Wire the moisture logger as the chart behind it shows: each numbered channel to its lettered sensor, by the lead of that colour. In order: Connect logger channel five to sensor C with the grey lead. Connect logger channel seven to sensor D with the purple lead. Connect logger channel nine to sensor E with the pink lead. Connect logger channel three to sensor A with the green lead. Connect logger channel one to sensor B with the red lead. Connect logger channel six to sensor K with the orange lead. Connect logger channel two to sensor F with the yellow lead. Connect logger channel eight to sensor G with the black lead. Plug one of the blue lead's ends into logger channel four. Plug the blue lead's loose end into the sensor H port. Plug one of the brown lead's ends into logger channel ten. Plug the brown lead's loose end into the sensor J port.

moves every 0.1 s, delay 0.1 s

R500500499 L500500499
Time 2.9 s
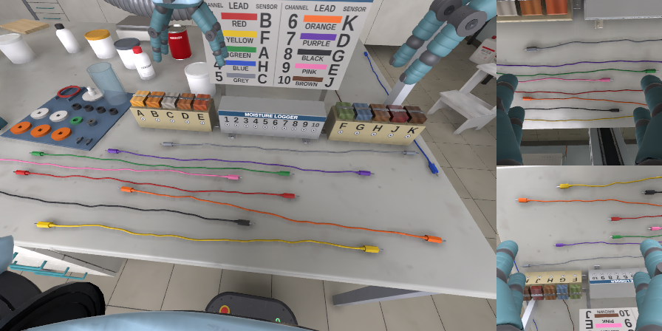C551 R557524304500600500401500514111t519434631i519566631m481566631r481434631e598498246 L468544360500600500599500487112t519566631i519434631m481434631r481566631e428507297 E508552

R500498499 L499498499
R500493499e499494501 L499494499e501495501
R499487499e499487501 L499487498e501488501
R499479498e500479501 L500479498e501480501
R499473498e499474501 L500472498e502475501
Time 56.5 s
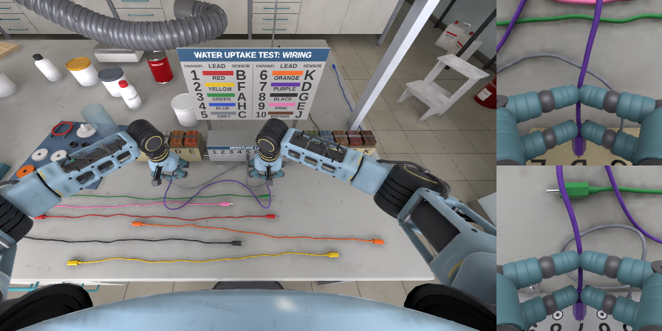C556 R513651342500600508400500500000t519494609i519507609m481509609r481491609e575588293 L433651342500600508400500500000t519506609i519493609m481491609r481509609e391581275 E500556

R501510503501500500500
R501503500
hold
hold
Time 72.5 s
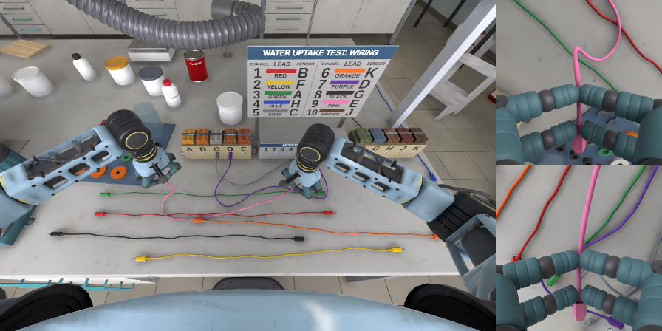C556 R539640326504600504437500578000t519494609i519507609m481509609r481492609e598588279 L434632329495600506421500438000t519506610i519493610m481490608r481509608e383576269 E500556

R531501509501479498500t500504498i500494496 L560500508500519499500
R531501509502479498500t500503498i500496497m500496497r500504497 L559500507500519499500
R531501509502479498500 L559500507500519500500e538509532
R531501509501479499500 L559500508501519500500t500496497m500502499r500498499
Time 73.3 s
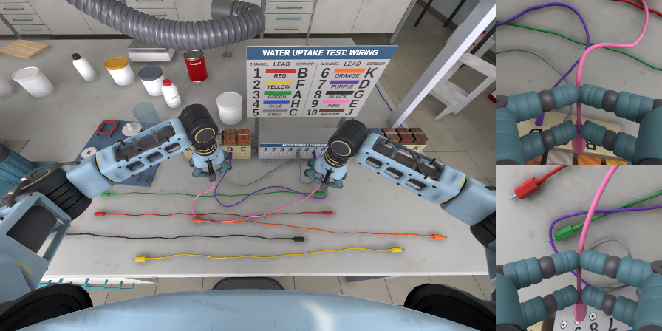C556 R558641332504600507409500541000t519494609i519507609m481509609r481492609e608580273 L472632335498600508403500475000t519506610i519493609m481490608r481509608e407584289 E500556

R531500510500479500500 L554502509501517499500t500494495m500506496r500494496
R531501510500479500500 L547510510501515500500
R530501510501479500500m500495497r500505497 L537520513501512500500
R528507513501481499500i500495497 L524529514501508499500
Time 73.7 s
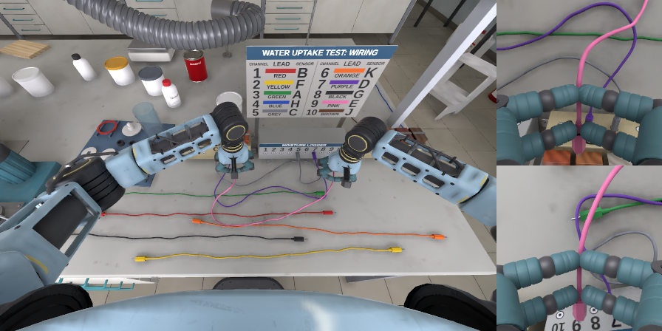C556 R570641336501600508401500516000t519494609i519507609m481509609r481492609e612575270 L490635339499600508400500495000t519505610i519493609m481491608r481509608e424584296 E500556

R523514516500483499500t500504498i500494496m500494496r500506496 L512534514
R516523519500488499500t500504497m500493495r500507495 L504537513501502499500
R509529520i500493495 L499538513
R503530519i500494496m500494496r500505496 L498535512
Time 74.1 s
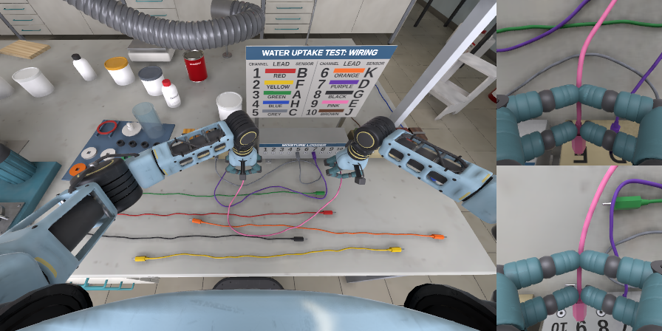C556 R576646342500600508400500501000t519494609i519507609m481509609r481492609e612576270 L494645343500600508400500499000t519505610i519493609m481491608r481509608e429586296 E500556

R501526515t500502498i500496497m500496497r500504497 L498530510
R499517510 L498520506
L498511502
R498503501 Lt500495496i500508495m500505497r500496497
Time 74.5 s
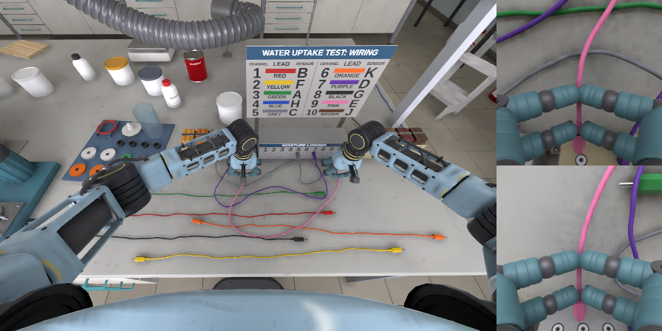C556 R576655347500600508400500500000t519494609i519507609m481509609r481492609e607580274 L494654347500600508400500499000t519505610i519493609m481491608r481509608e434588295 E500556

Lt500496498i500506497m500502499r500498499
Li500505497r500499499
hold
hold
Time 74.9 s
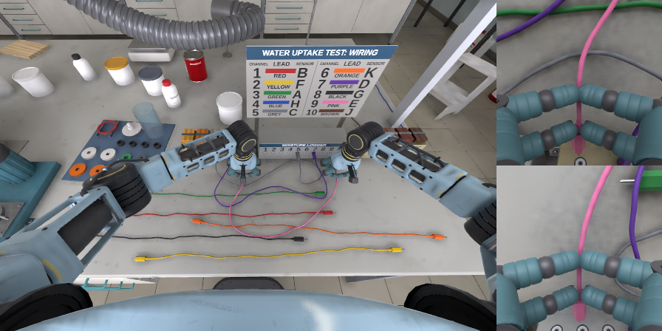C556 R576655347500600509400500500000t519494609i519507609m481509609r481492609e607580274 L494654347500600509400500499000t519505610i519493610m481491608r481509608e434588295 E500556

Lr500498499
R498498499 L497499499
hold
hold
L498500499
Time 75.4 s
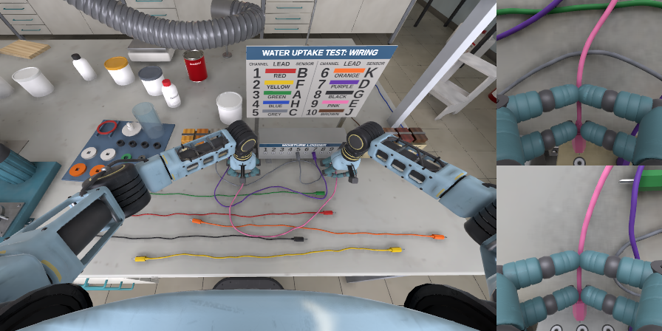C556 R576655347500600509400500500000t519494609i519507609m481509609r481492609e607580274 L493654347500600509400500499000t519505610i519493610m481491608r481509608e433588295 E500556

hold
hold
hold
L499499499
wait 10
R499499500500499500500 L499499501
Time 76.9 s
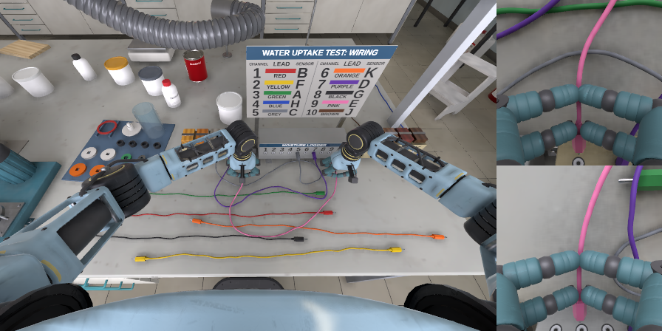C556 R576655347500600509400500500000t519494609i519507609m481509609r481492609e607580274 L493654347500600509400500499000t519505610i519493610m481491608r481509608e433588295 E500556

R498499502 L499499503
R498498505500499501500 L499499505500501500500
R498498506 L499499506
R498498507 L499498506
